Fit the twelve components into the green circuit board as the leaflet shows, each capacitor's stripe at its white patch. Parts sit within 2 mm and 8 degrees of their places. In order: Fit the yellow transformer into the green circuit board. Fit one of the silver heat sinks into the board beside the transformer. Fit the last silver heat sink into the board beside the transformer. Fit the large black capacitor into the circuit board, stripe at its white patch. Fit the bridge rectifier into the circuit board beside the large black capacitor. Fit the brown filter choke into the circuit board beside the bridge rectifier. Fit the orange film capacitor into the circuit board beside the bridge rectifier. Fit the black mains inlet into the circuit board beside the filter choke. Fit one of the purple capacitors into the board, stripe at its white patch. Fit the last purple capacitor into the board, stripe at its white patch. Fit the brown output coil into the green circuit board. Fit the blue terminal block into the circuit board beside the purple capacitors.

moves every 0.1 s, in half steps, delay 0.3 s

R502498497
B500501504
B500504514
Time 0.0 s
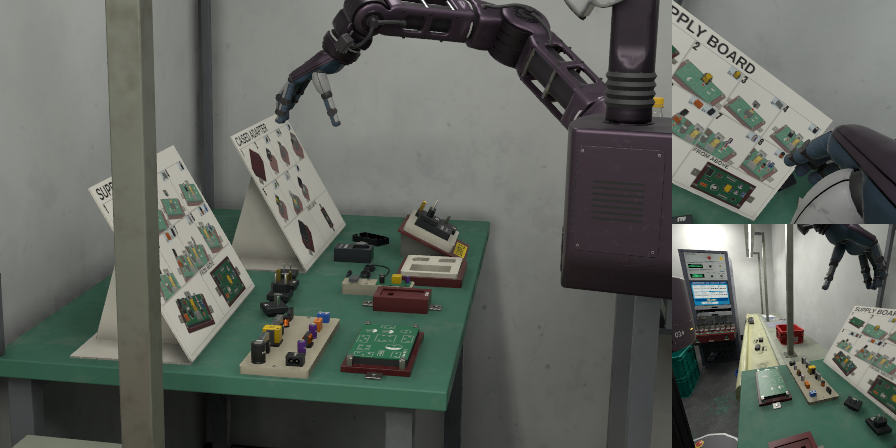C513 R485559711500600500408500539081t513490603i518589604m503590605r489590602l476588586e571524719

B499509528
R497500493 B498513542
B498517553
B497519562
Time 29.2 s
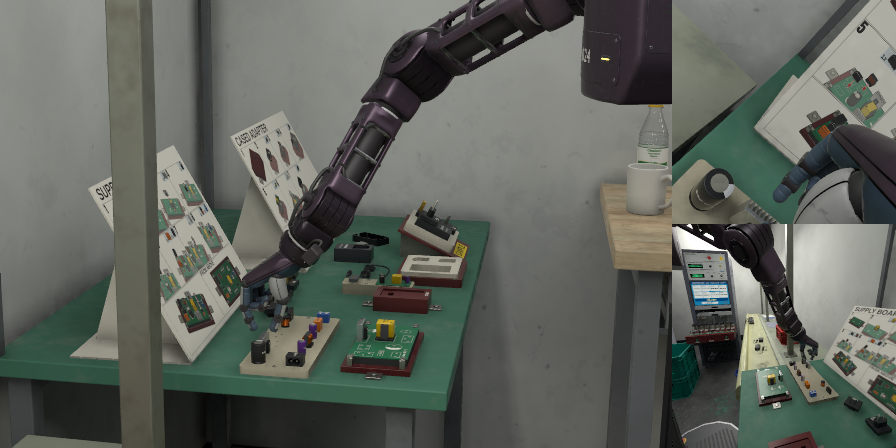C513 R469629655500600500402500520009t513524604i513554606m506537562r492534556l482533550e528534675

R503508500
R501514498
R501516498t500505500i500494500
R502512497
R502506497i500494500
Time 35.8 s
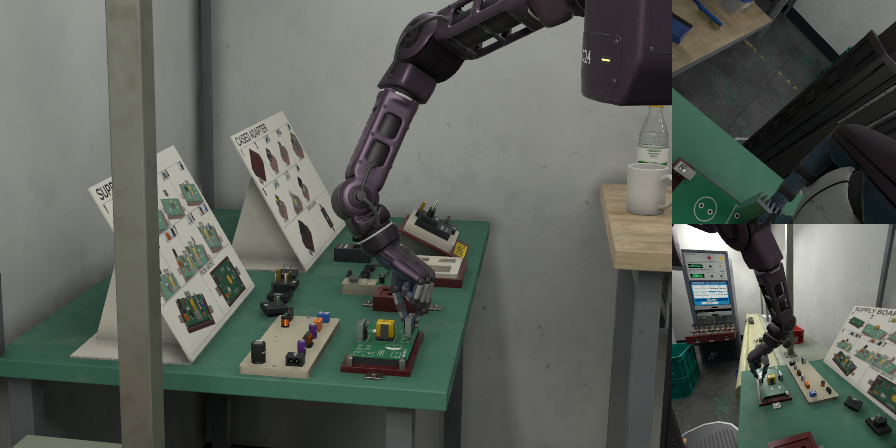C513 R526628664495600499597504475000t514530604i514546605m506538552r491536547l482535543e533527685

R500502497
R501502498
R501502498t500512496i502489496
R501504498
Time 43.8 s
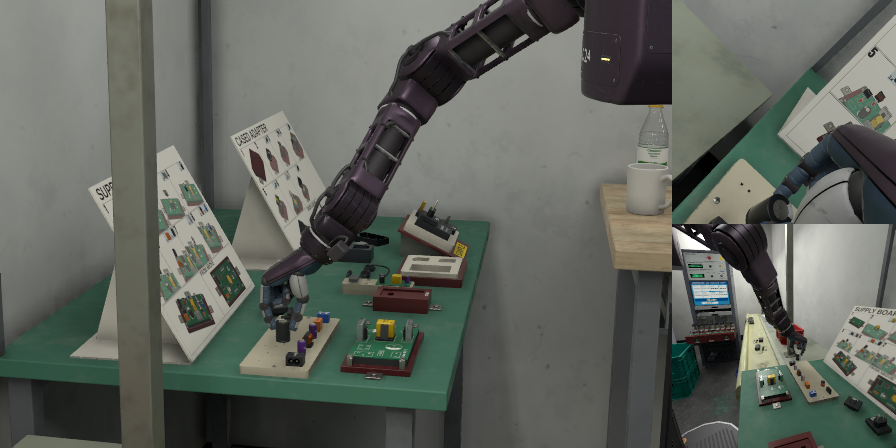C513 R478626647499600500400499506008t513525605i513554606m506536553r492534549l482533544e533536680

R553498508500408500500
R552498510500408500500t501513496r499501499l500501499
R552498510501408498500
R552498510500408497500
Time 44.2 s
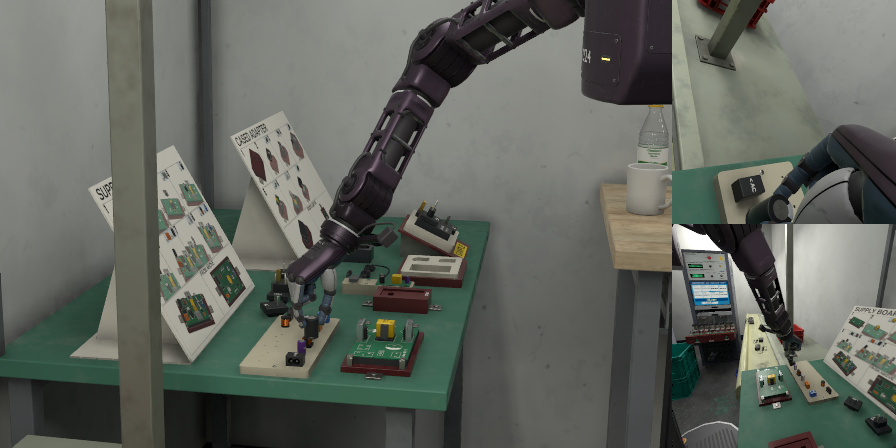C513 R489625649499600500416499445008t513525605i513554606m506537553r492535548l482534543e539530689

R552500510500410497500e492500494
R552500510501410498500
R553502508501408498500
R553502508501408498500
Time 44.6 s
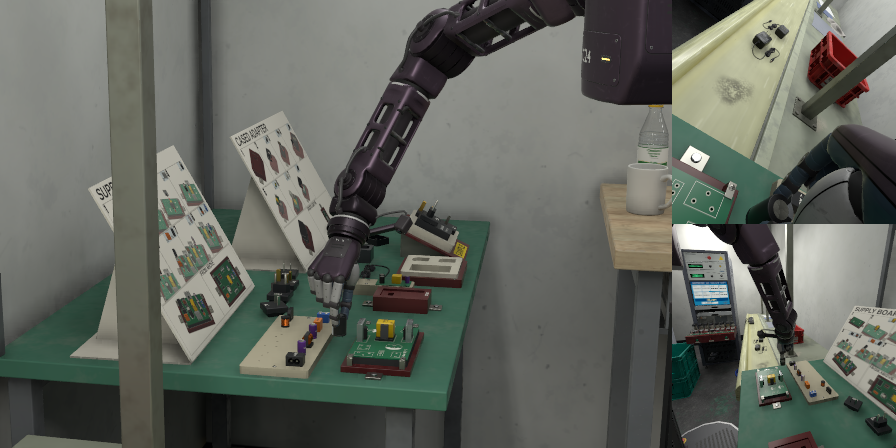C513 R499625651499600499466499406008t513525604i513554606m506537553r491535547l482535542e538526690

R550504509501408498500
R547504509501412498500
R541506507501422498500
R534512504501440498500
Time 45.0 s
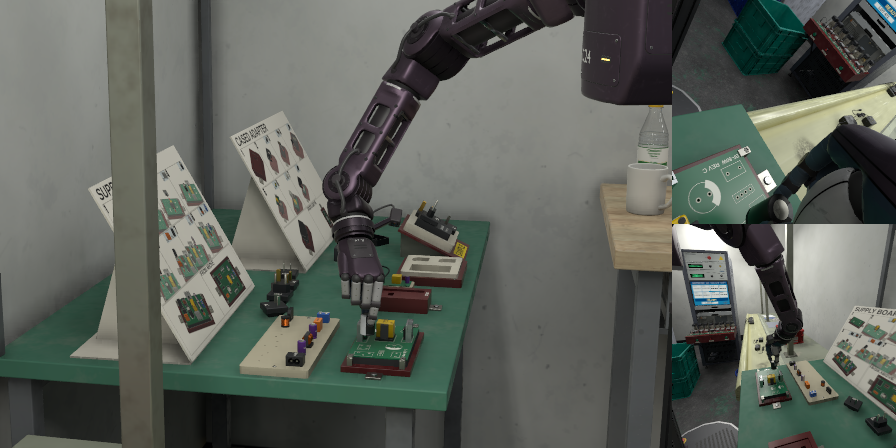C513 R511625654500600500537500407008t513525604i513554606m506537553r491535547l482535542e534527687

R523518502501458498500
R513516502501478498500
R506508499500490500500
R503502500500498500500
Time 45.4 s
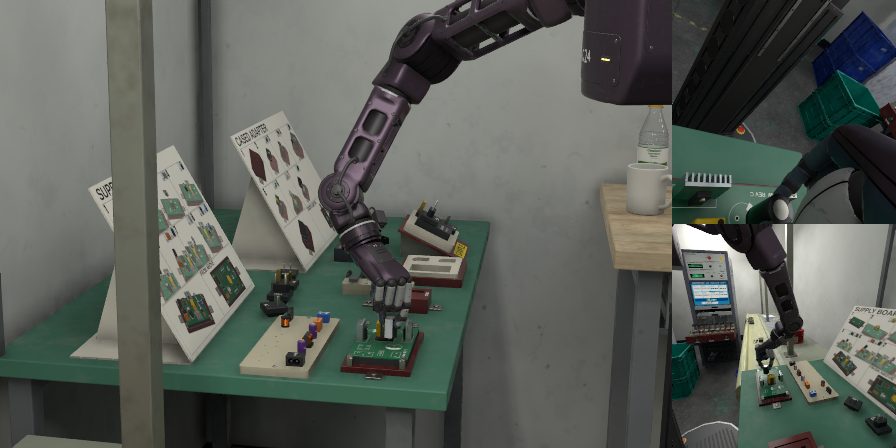C513 R518627655500600500571500430008t513525604i513554606m506537553r491535547l482535542e532528684

hold
R501498498
hold
R501500498500498500500
R501504498498496499500
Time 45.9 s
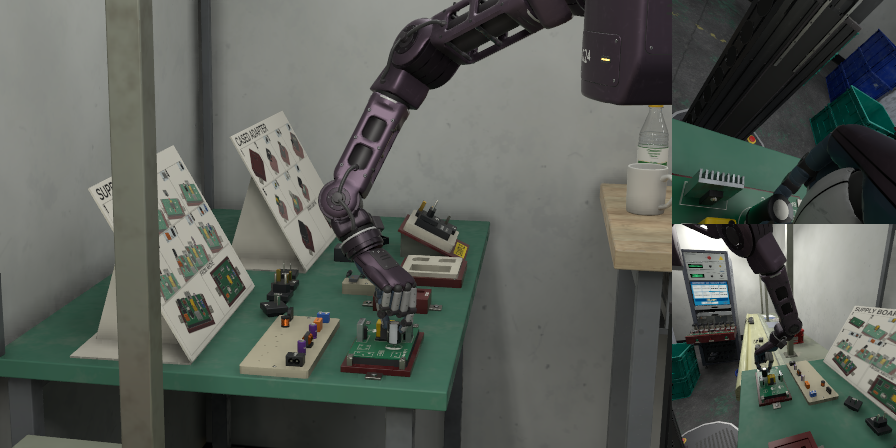C513 R519629655501600500576499435008t513525604i513554606m506537553r491535547l482535542e531529682

R501504498
R501504498
R501504498
R501504498
R501502498
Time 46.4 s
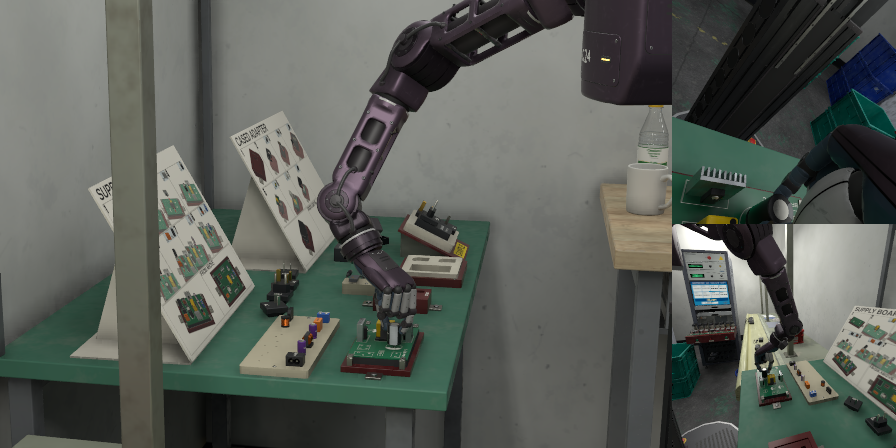C513 R519630656501600499577498436008t513525604i513554606m506537553r491535547l482535542e530530681

hold
R501500498
hold
hold
R501502498
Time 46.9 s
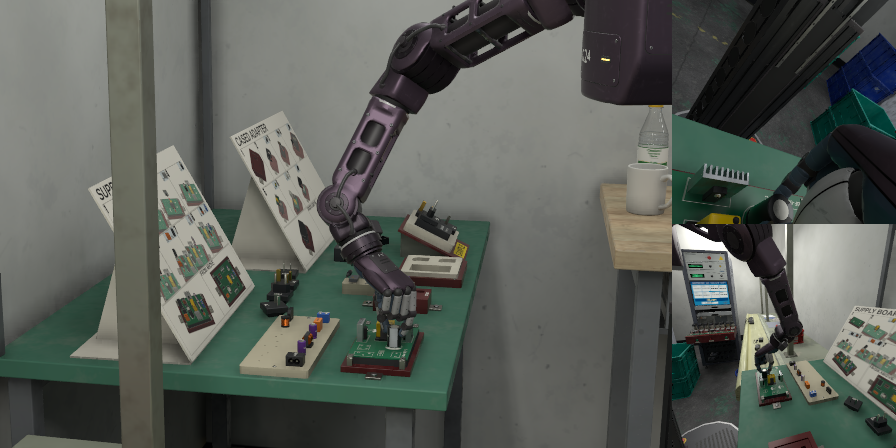C513 R519631656501600499577498436008t513525604i513554606m506537553r491535547l482535542e530531681

Rt500510497i501490497r500501500
Rt500503499i501497499r500501500
R502500497t500499500i500501500r500499500
Rt500497500i500503500r500499500
Rt500496500i500504500
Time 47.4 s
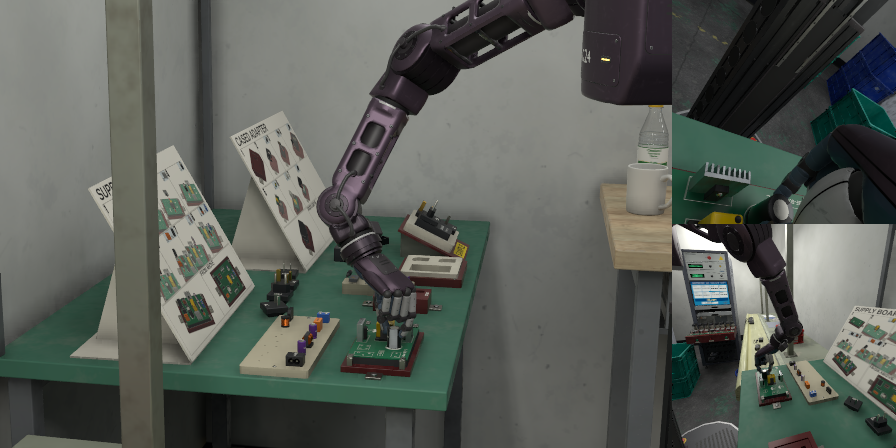C513 R519631656501600499577498436008t513525604i513554606m506537553r491536547l482535542e530531680

hold
Rm500500501r500500501l500500501
R501498498m500499505r500498502l500499503
Rm500499507r500499505l500498505
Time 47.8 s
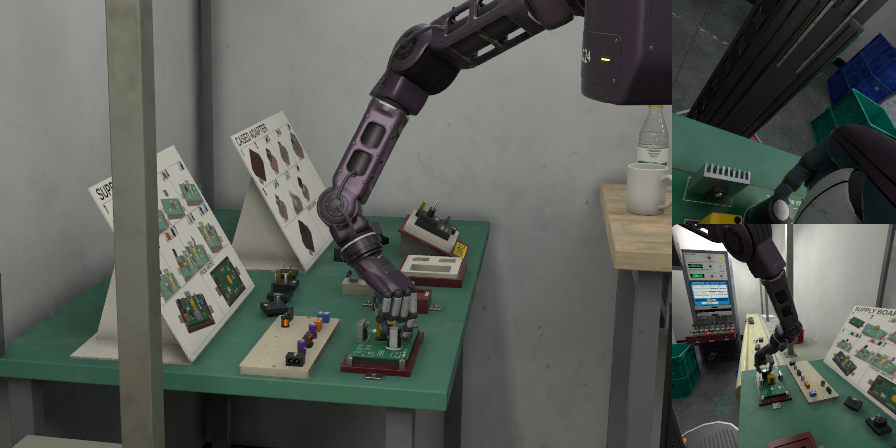C513 R519631655501600499577498436013t512522604i513557606m506537553r491535547l482535542e530531680

Rl500499503
Rm499500505r500500503
Rr500500502l501500501
hold
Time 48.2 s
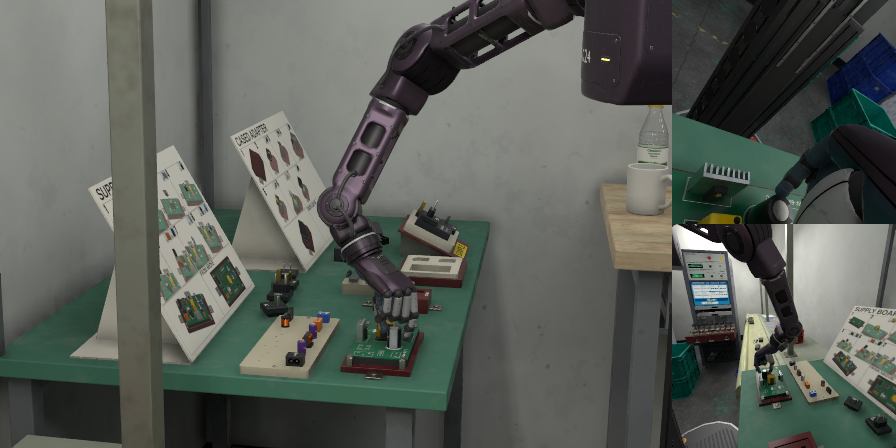C513 R519631655501600499577498436015t512520604i513559606m506536559r491534551l481533547e530531680

Rr500500502
R501490498l500500501
R500474500502504501500r500500502l500500501
R491466509503518502500l500500501
R480470520505540506500l500500501
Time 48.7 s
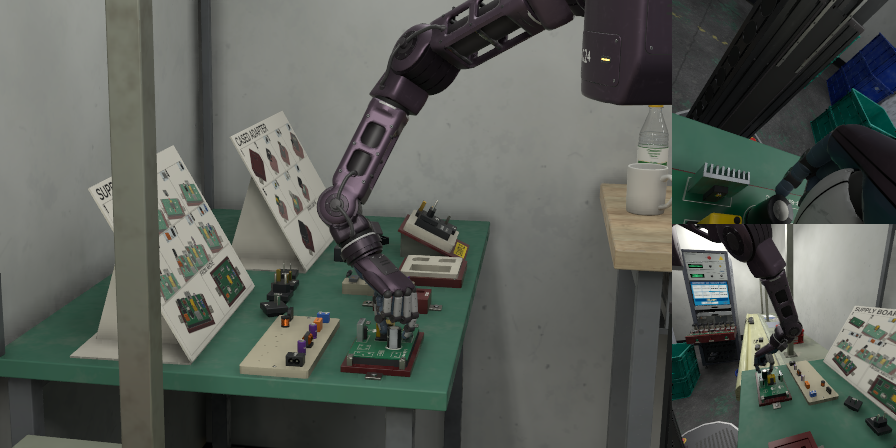C513 R519631655501600499577498436015t512520604i513559606m505536562r491534554l482533548e530531680

R469478530508560506500t501505500i500494500l500500502
R462484536508576506500
R458490541509582504500t500505500
R456494545509586504500t500504499i500495498l501500500
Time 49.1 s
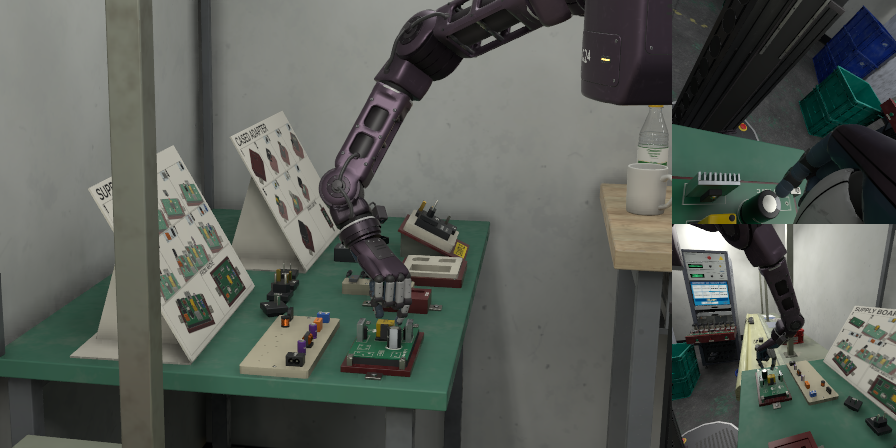C513 R515625659498600503558503419014t512521604i513558606m505536562r491534555l482533549e534525687

R454496543508586503500t500501500i500499500
R453496545506586502500
R453498545504586501500
R456498545502584501500
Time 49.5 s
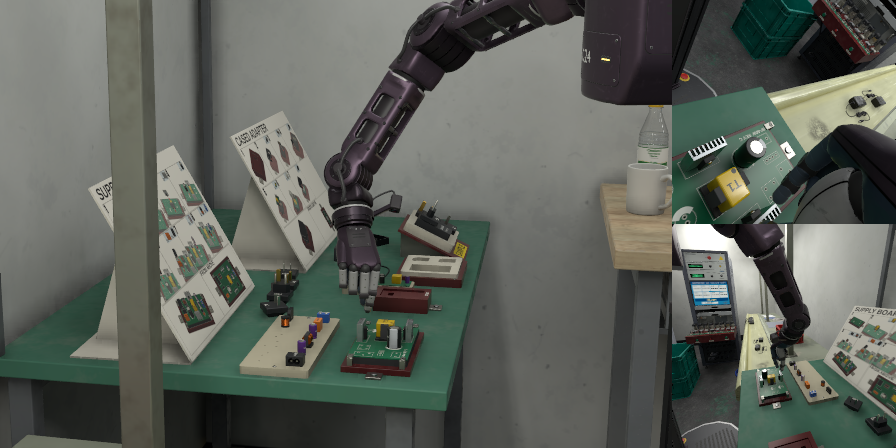C513 R506623668500600510502510401005t513526604i513552605m505536562r491534555l482533550e540523692

R456500545499586502500
R456500545499586502500
R455500546499584504500
R455502546498584506500
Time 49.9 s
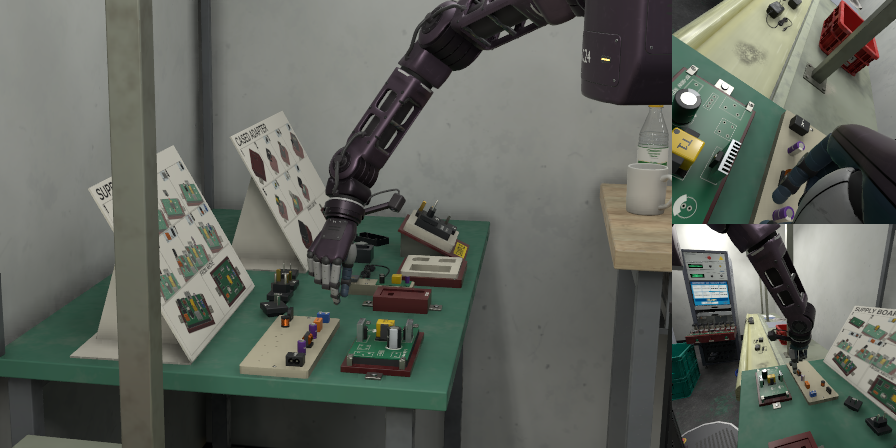C513 R496623678506599509444511418007t513525604i513553606m505536562r492534555l482533550e543523694

R456506545497586508500
R456508545497586510500
R461512541500580510500
R466516534500570510500
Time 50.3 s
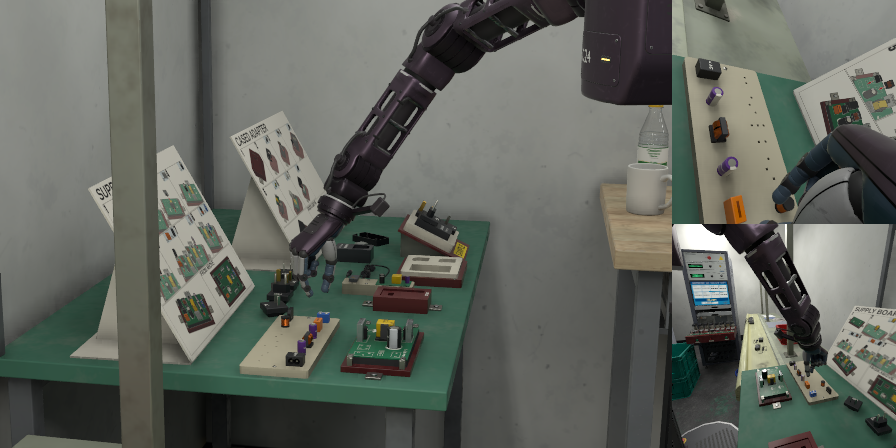C513 R488624687508600504410508457007t513525604i513553606m505536562r492534555l482533550e543524694

R473524525501554508500
R483532513503532507500
R493528503502514504500
R498516499
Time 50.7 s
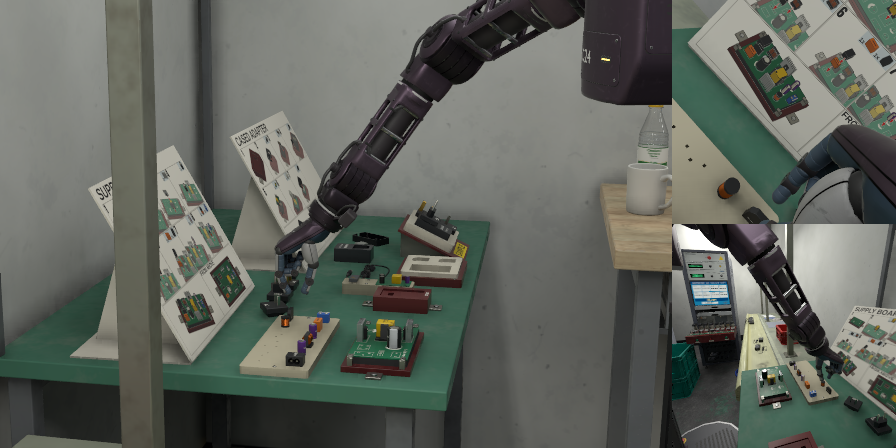C513 R479628695501600499401502513007t513525604i513553606m505536562r492534555l482533550e542530690

hold
hold
hold
hold
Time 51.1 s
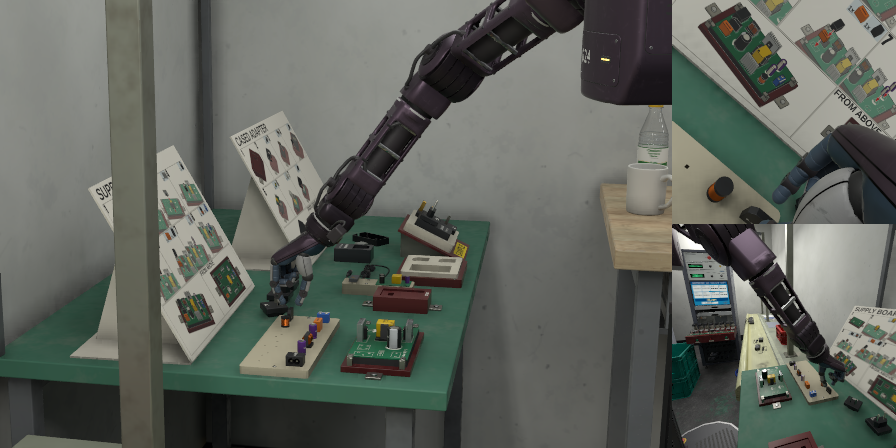C513 R478632696500600500402500520007t513525604i513553606m505536562r492534555l482533550e542535688

R502504497
R502510497
R501516498
R501518498t500504500i501494500
R501514498
R501508498t500504500i501493500
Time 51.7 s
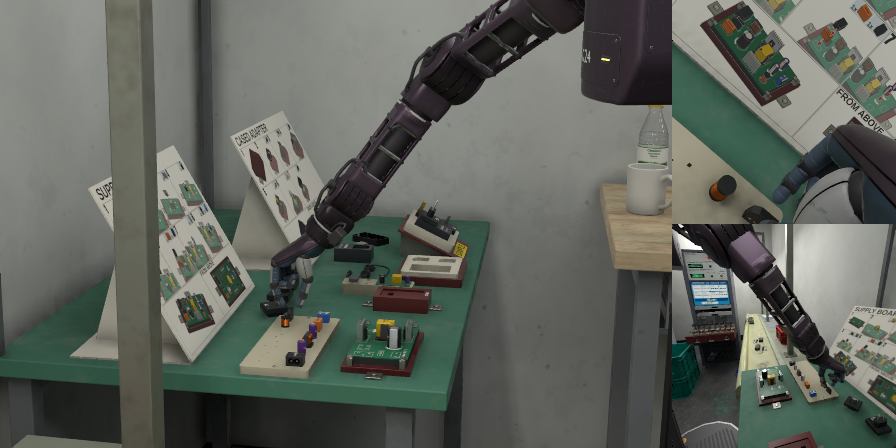C513 R478633696500600500402500519007t513525604i513553606m505536562r492534555l482533550e542536687

R501504498t500504500i500493499
Rt500504500i500494499
Rt500501500i500498499
Rt500505498i501494498
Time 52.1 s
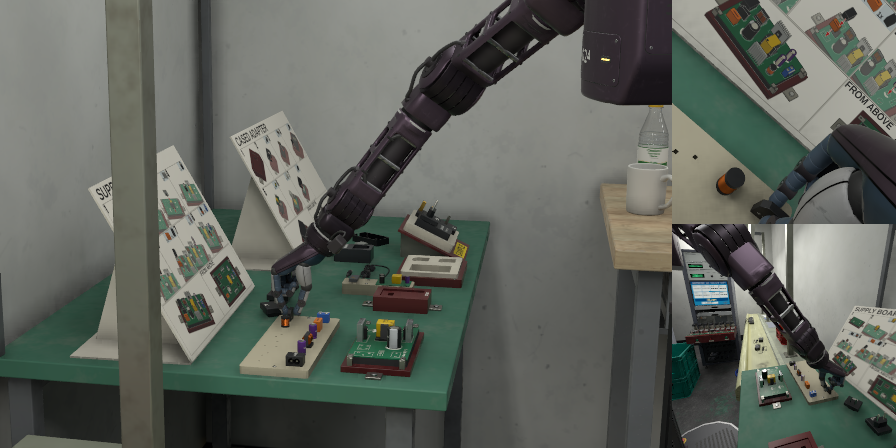C513 R478636696500600500402500519000t513529604i514547606m505536562r492534555l482533550e542540684

Rt501510496i502489496m500500498r500500498l500500498
Rt501512495i502487495m500500497
Rt501511496r500500497
R501488498t501511496m500500497l501500498
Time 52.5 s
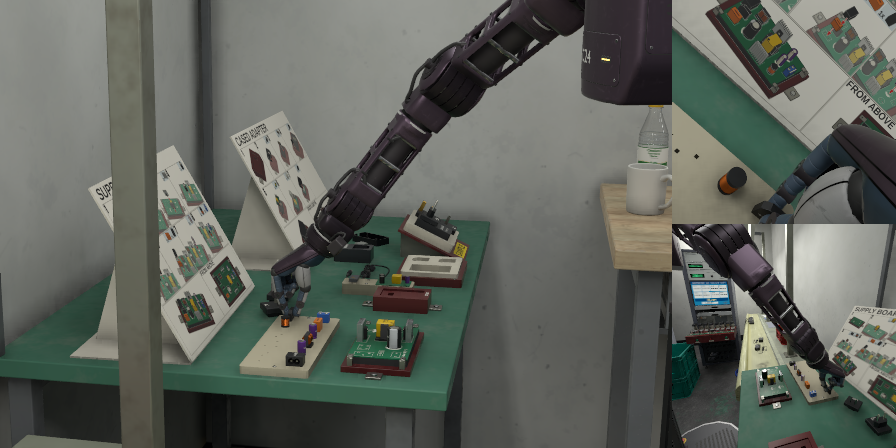C513 R478636696500600500402500519000t513530604i514545606m505536562r492534555l482533550e542540684

R502472497r500500498
R509456487m501500497r500500498l501500498
R524444466
R545446437498500499500m500500497r500500498l500500498
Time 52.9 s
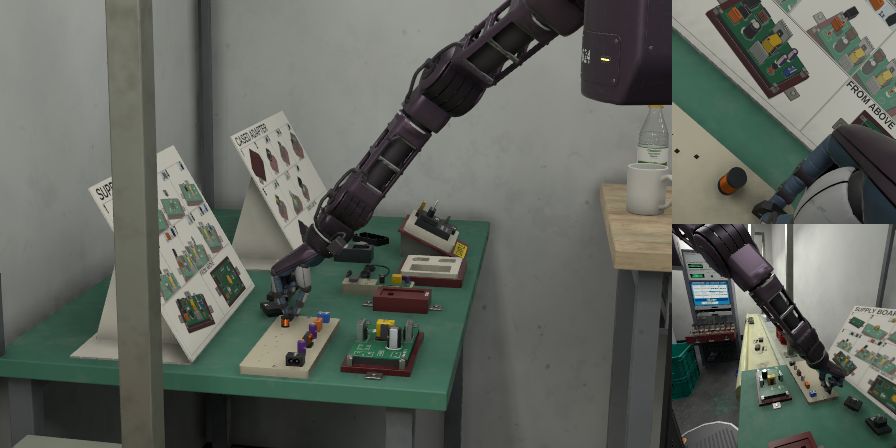C513 R478635696500600500402500519000t513531604i514545606m505536558r492534552l482533547e542538686

R565460409498500496500
R578478391m500500498r500500498l500500498
R580490385499498494500
R581500383
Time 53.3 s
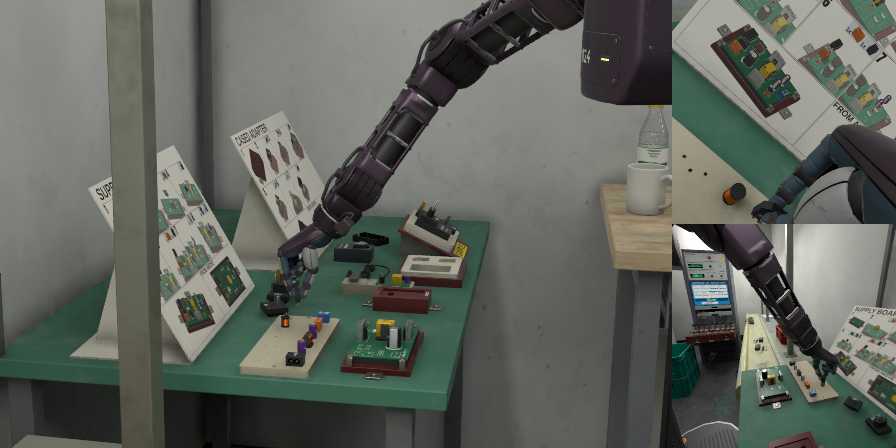C513 R484625687500600500402500519000t513531604i514545606m505536555r492533550l482533545e547527695

R581506383499500494500m500501499r500501499l500501499e500524490
R575514391e494534481
R564524408500500497500e493544473
R546534432
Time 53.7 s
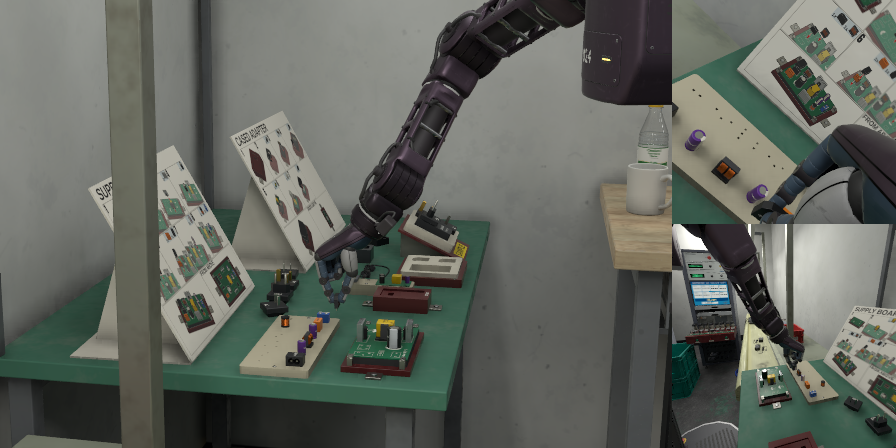C513 R498623668503600500402503519000t513531604i514545606m506536554r492533549l482533544e550528697

R524540463r500501499l500501499
R509532487500500497500
R502516497
hold
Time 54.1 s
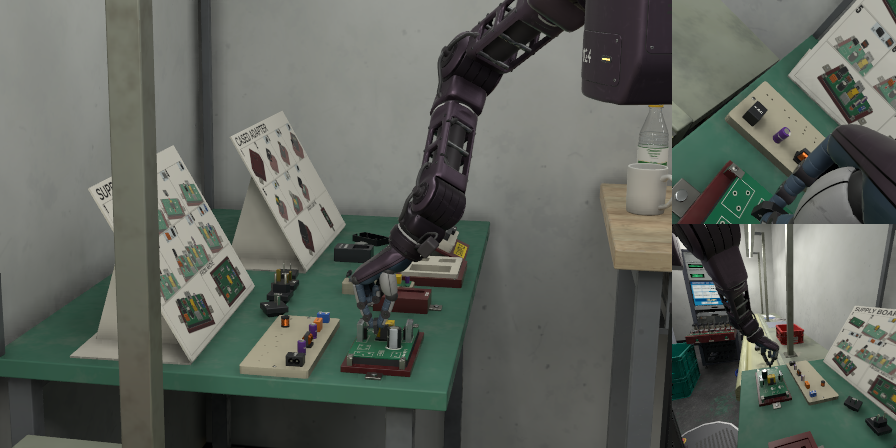C513 R512628648505600500402505519000t513531604i514545606m506537553r492534548l482534543e549538690

Rr499501500
hold
R500500500500500503500
R501502498501506513500
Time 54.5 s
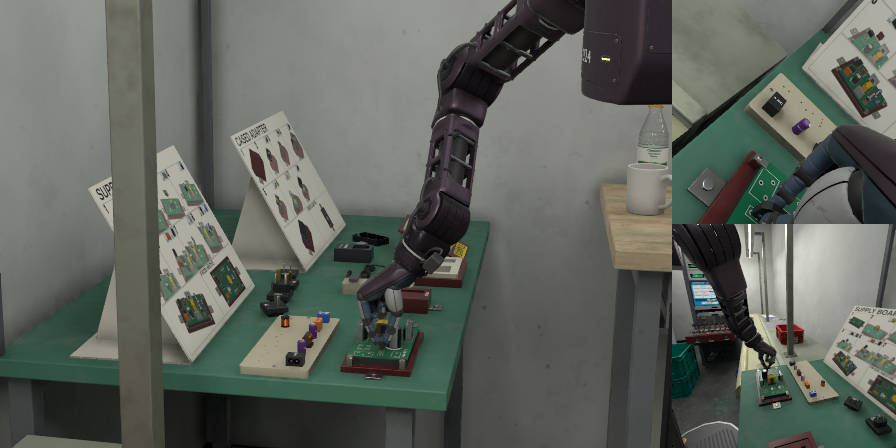C513 R513631648506600499402506519000t513531604i514545606m506537553r492535547l482535542e549539689

R504502498502512521500
R504502498503510517500
R502502497501504508500
R500504497
R500504500
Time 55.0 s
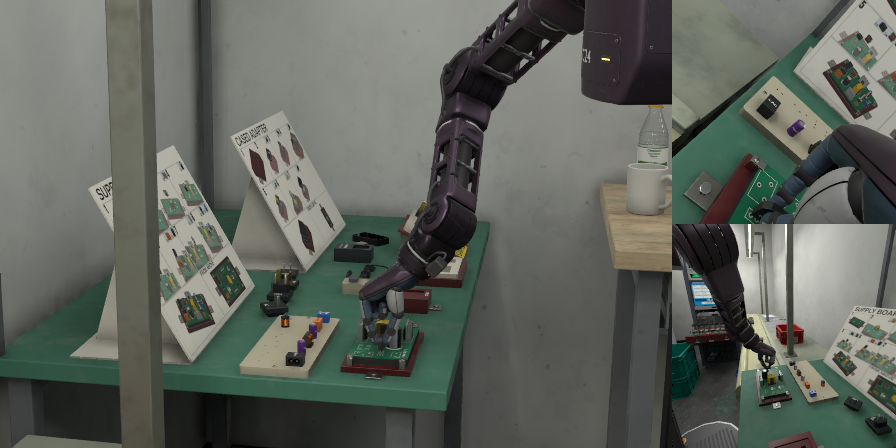C513 R513632648496600500403497524000t513531604i514545606m506537553r491536547l482535542e551542689

R500504500
R501504498
R501504498
hold
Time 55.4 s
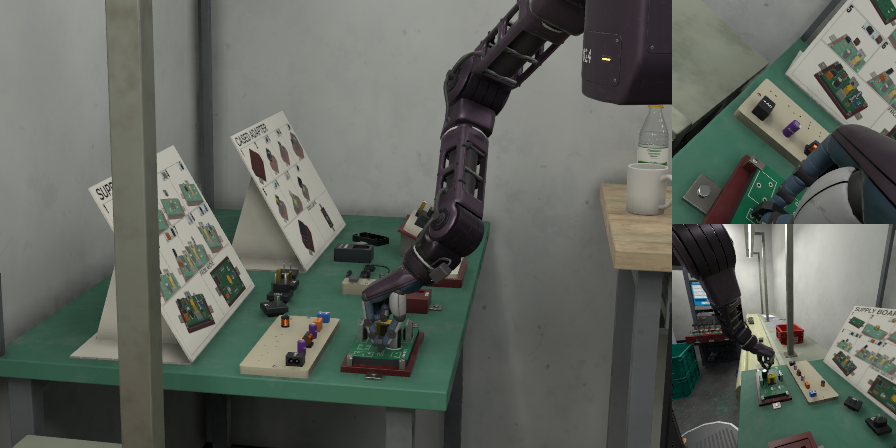C513 R513632648494600500403494525000t513531604i514545606m506537553r491536547l482535542e552543688

hold
hold
R500502497
R500504497t501508497i502490496
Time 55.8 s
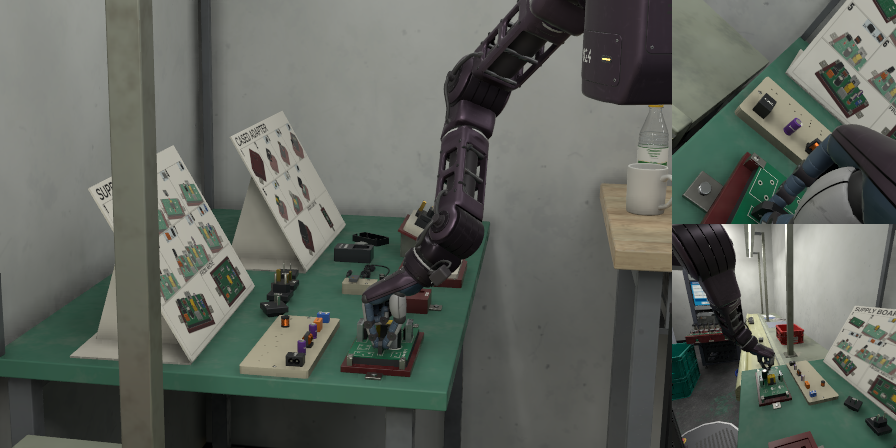C513 R513633648494600500403495525000t513531604i514545606m506537553r491536547l482535542e552543688

R502502497t500503499i500497499
Rt500499500i500501500
R504500498t500497500i499503500
Rt500495500i499505500
hold
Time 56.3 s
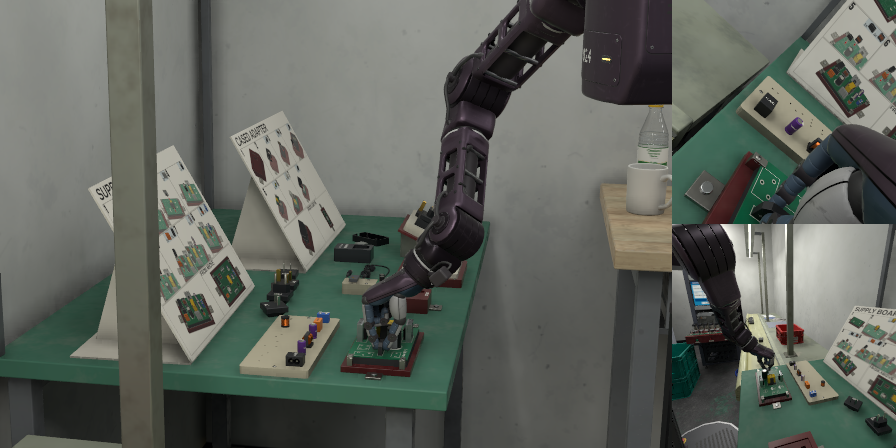C513 R513634648494600500403494525000t512530604i514546606m506537553r491536547l482535542e552543688

R500498497t500498500i499505500m500500502r500500501l500500501
Rr500500503l500499503
R498490499m500499506r500499503l501498505
R497476500m500500503r500498505l500499503
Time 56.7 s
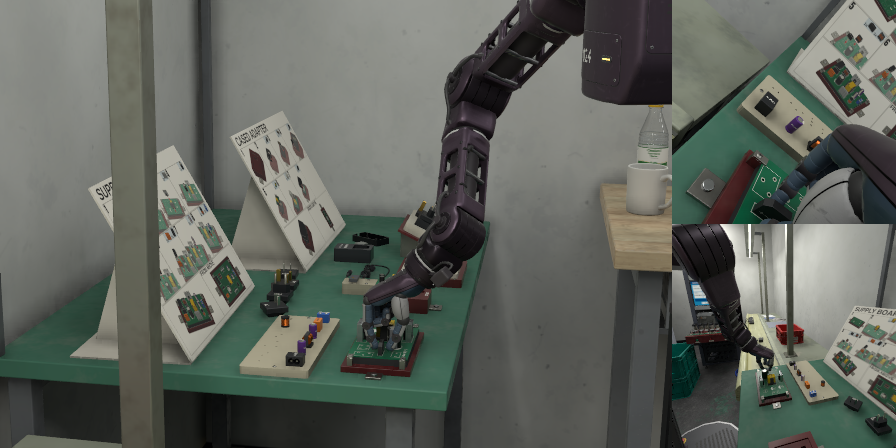C513 R514634648494600500403495525005t512526604i513550606m506537553r491536547l482535542e552543688

R483468507m500500502r500499503l501498503
R458466521500498497500m500500502r500500503l501499502
R429472538501496496500t500495501i500505500r500500502l501499502e477460515
R407484551501494496500e470462508
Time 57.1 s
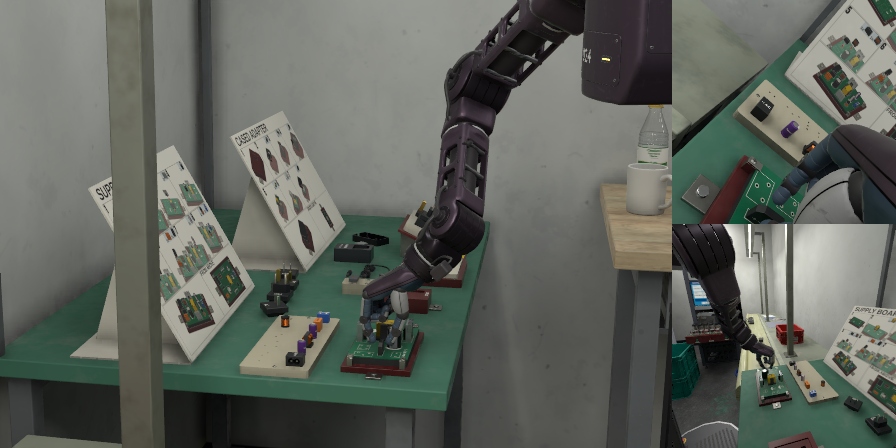C513 R513631648494600500403495525006t512526604i513553606m506537558r491534552l482534547e552542689

R403496553499494494500m500500502r500500502l500500501
R411504549499494494500l500500501
R433512536m500500502
R462522519501498498500
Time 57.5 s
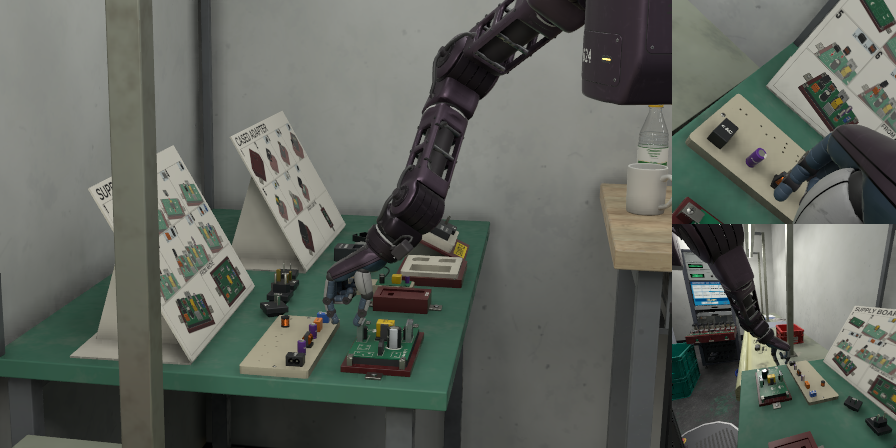C513 R498626656497600500402497522012t512522605i513557606m506537560r491534554l482532549e548535691

R485522507
R497512500
hold
hold
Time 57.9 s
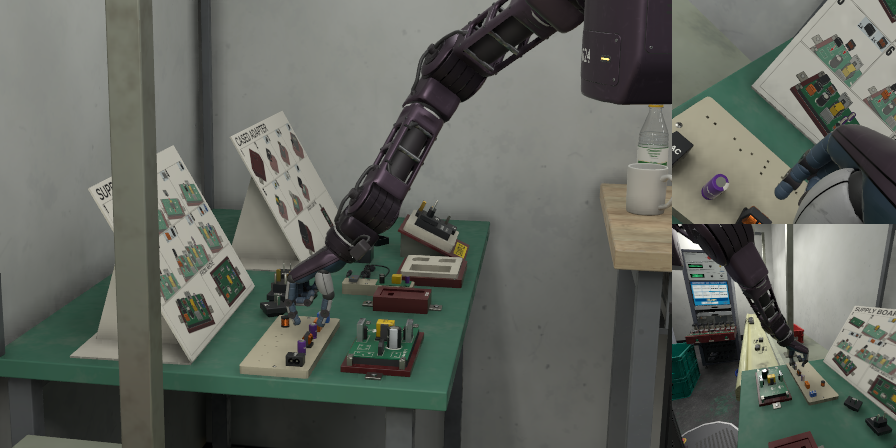C513 R486630663500600500402500519013t512521605i513558606m506537562r491534555l482532550e543535688

hold
R501506498
R501514498
R501520498
R501522498t500507500i500494500
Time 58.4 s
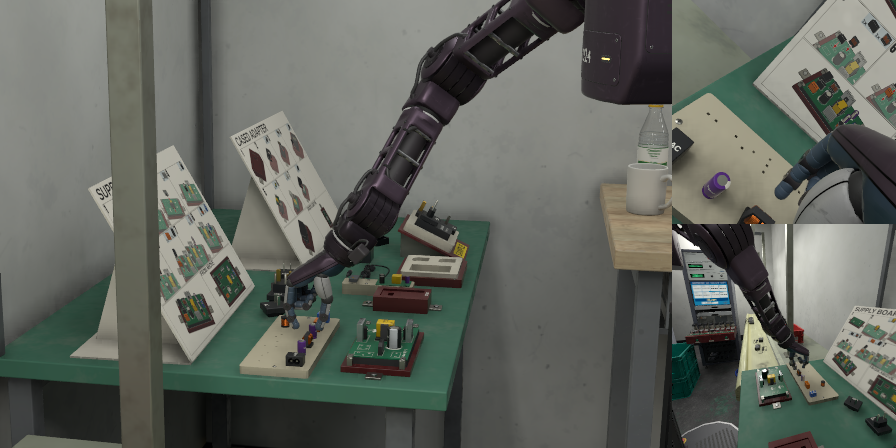C513 R486631663500600500402500519014t512521605i513558606m506537562r491534555l482532550e543537687

R501518498
R501510498t500507500i500493500
R501504498t501506500i501493500
Rt500502499i500497499
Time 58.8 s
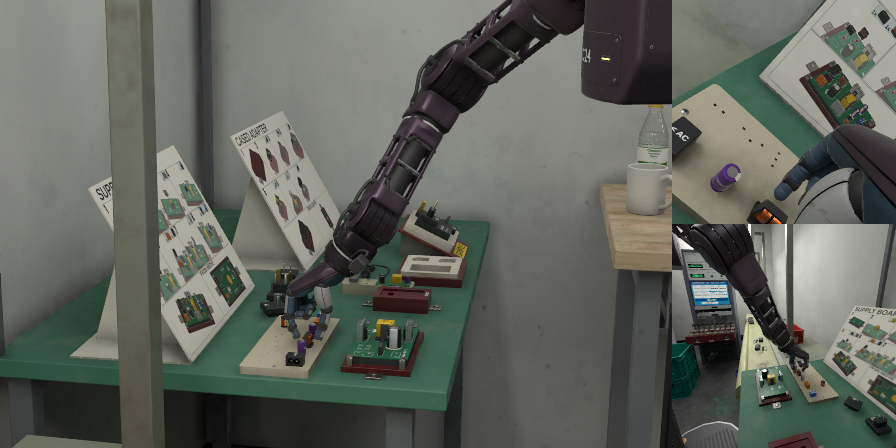C513 R485636663500600500402500519007t512525605i513554606m506537562r491534555l482532550e542540685

Rt501506498i501493498r500500499
Rt501511496i502489496m500500498r500500497l500501498
Rt501514495i502487495m500500497l501500498
Rl501500498
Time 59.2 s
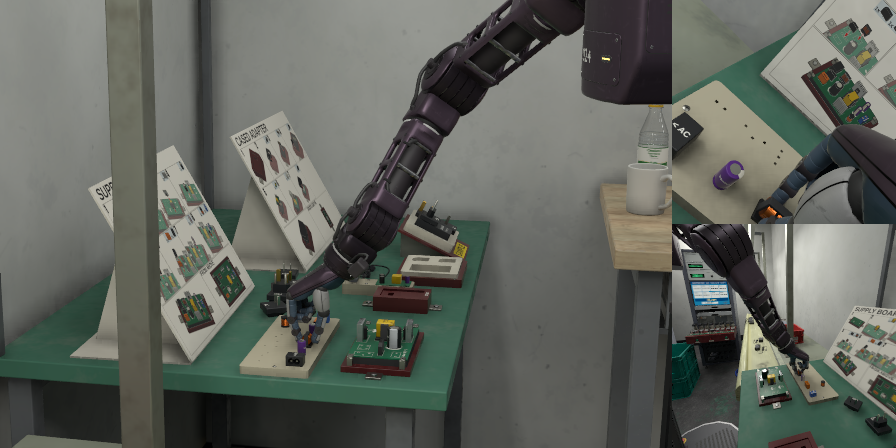C513 R486636663500600500402500519004t512527605i513551606m506537562r491534555l482532550e542540684

Rm500500497r500500498l501500498
R502490497t501513496i502487496r500500498
R504474498m500500497r500500498l500500498
R521466491
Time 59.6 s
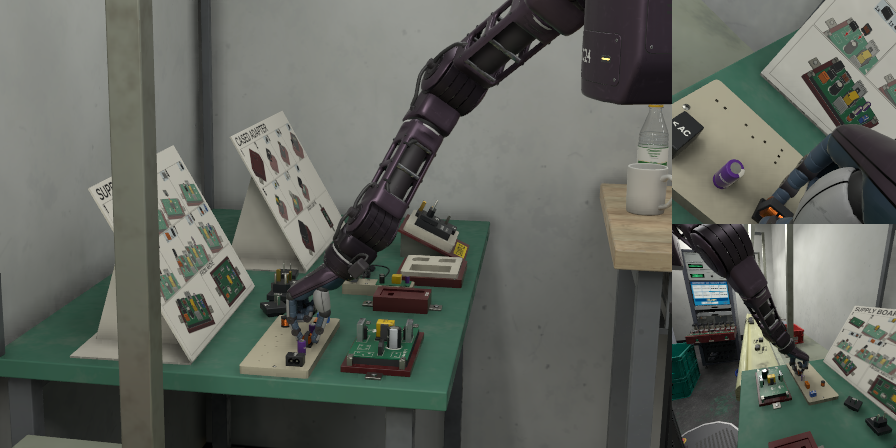C513 R486636663500600500402500519002t512528604i513550605m506537559r492534552l483533547e542540684

R552468478498502499500m500500497r500500498l500500498e518476530
R579478468e525484527
R590490464500502497500
R578502467m500501498r500501498l500501499
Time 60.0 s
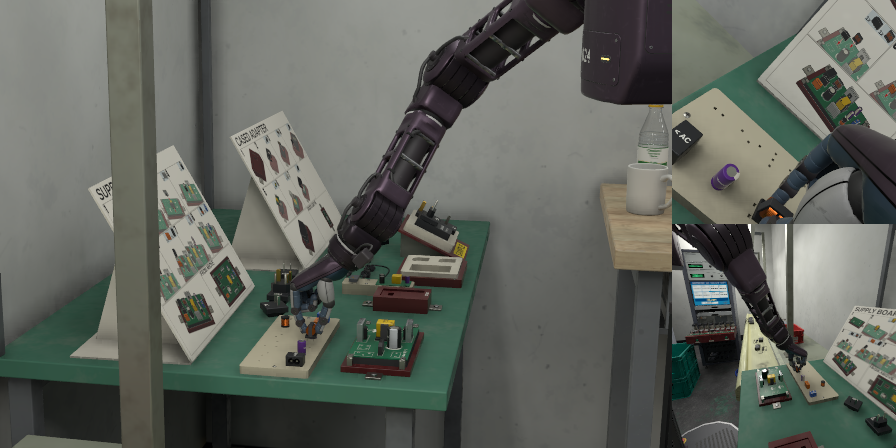C513 R490631661500600500402500520003t512528604i513550606m506537556r492534550l482533545e545536689

R555512475
R528514485
R510508493
hold
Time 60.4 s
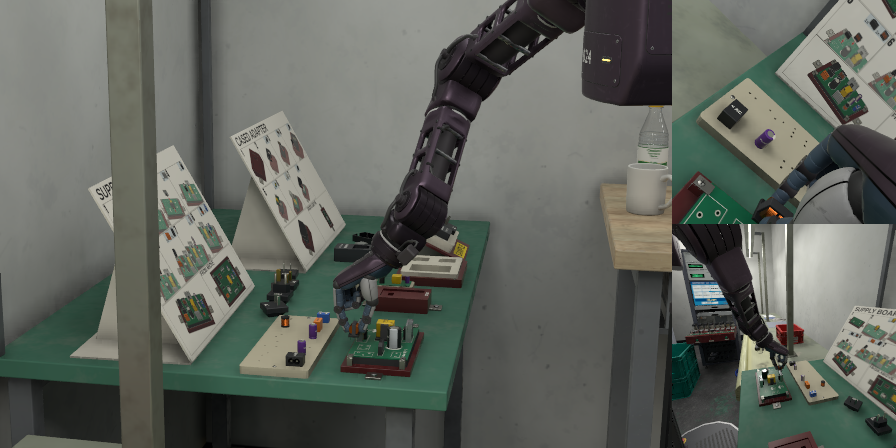C513 R506630655501600500402501521003t512528604i513550606m506538553r492535548l482534544e549537691

hold
R500502500500502497500
R500504500498504496500
R500504497498504496500
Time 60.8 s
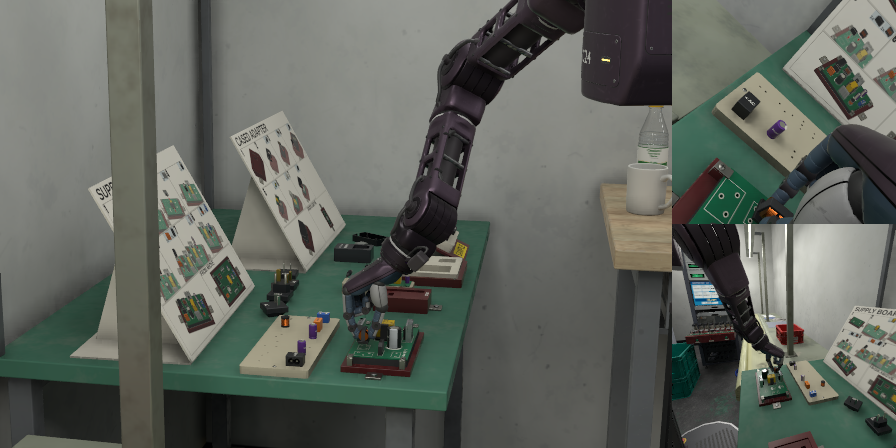C513 R507632654501600500402501521003t512528604i513550606m506538553r492535548l482534544e550538691

R500504497
R500506497
R501506498
hold
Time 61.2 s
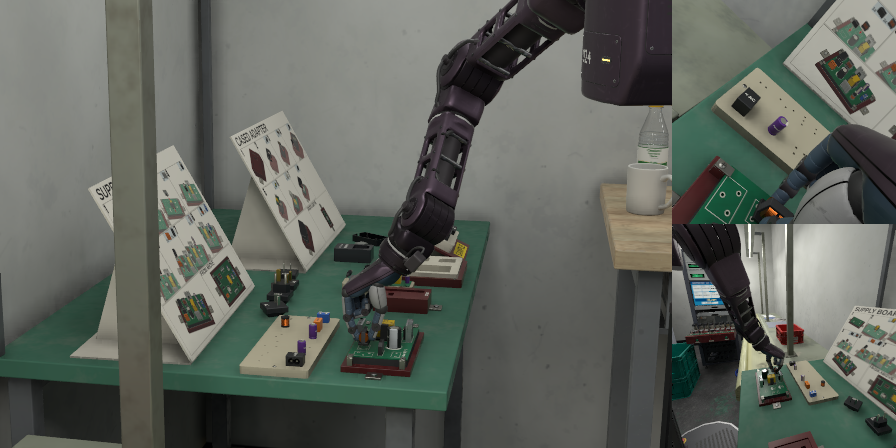C513 R507632654504600498403504523003t512528604i513550606m506538553r492535548l482534544e549538691

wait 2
R500502497
R500504497t502510497i502490497r500501499l500501500
R501502498t501503499i501497499r500501500
Rt500499500i500501500r500499500l500499500
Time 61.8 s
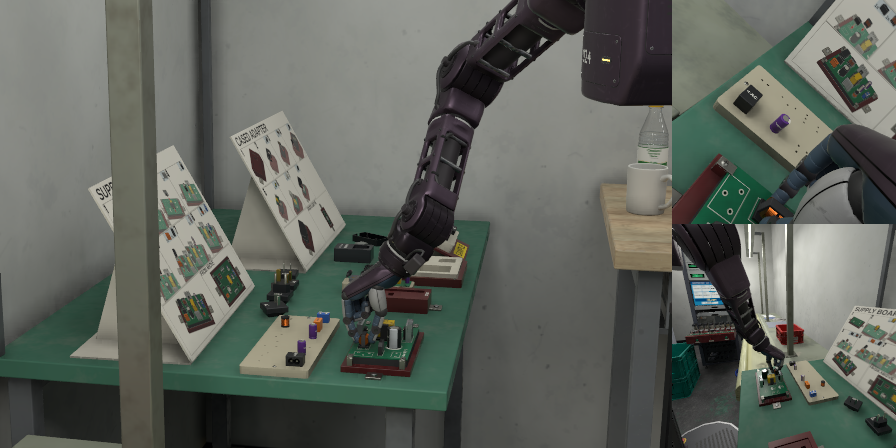C513 R507633654504600498403504523003t512528604i513550606m506538553r492535548l482534544e549538690

Rt500497500i499503500r500499500l500499500
Rt500495500i499505500
Rt500494500i499506500m500498503r500500503l500500502
Rt500497500i500503500m500499503
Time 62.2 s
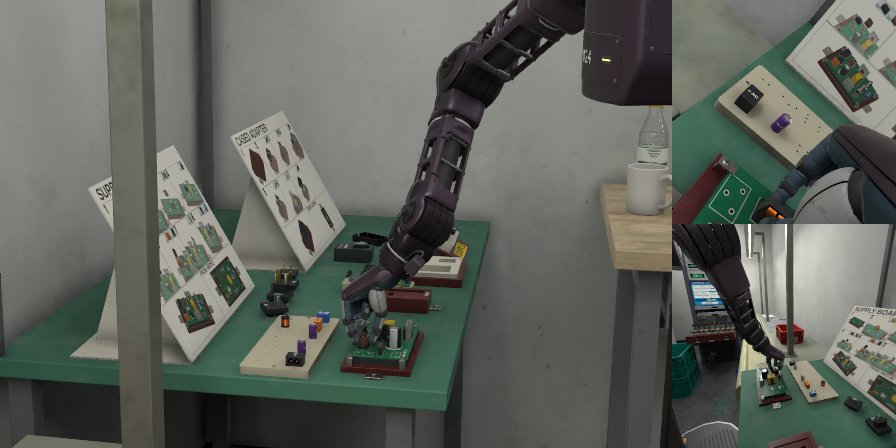C513 R507634654504600498403504523005t512527605i513552606m506538553r492535548l482534543e549539690

Rm499499506r500501504l500501504
Rm499500505r500500504l501499504
Ri500499499m500500503r500499504l501499503
Rm500500502l501499502
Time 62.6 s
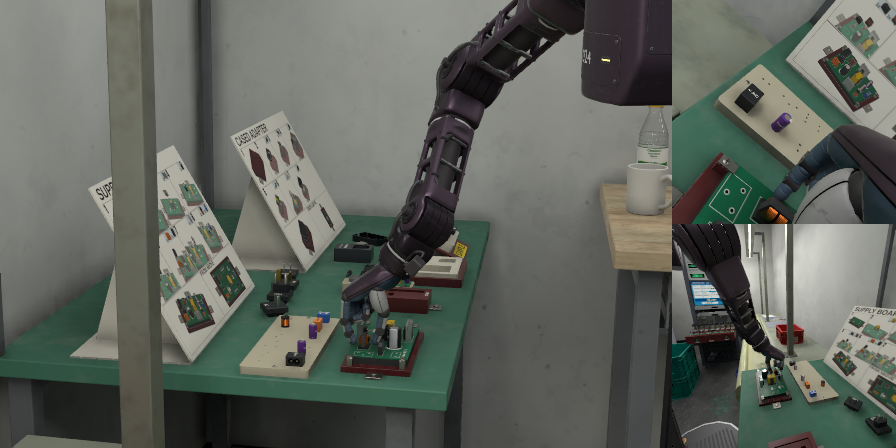C513 R507634654504600498403504523012t512522605i513557606m506537556r492534550l481534545e549539690

Rm500500502r500500502
Rl500500501
Rm500500502
R500490500
